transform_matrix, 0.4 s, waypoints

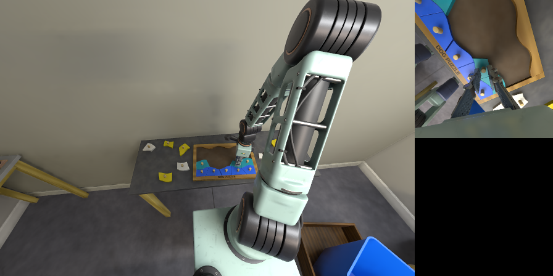R 362 -79 53, 0 1 -100, 96 -29 0, 21. Base. Camera -5 127 741, 62 -6 -78, -10 -99 0
matrix: 0.294 0.956 0.000 0.362 0.956 -0.294 0.007 -0.079 0.006 -0.002 -1.000 0.053; gripper: 0.021
base: 0.000 0.000 0.000

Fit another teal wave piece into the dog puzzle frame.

matrix: 0.294 0.956 -0.001 0.362 0.956 -0.294 0.007 -0.086 0.006 -0.003 -1.000 0.078; gripper: 0.029
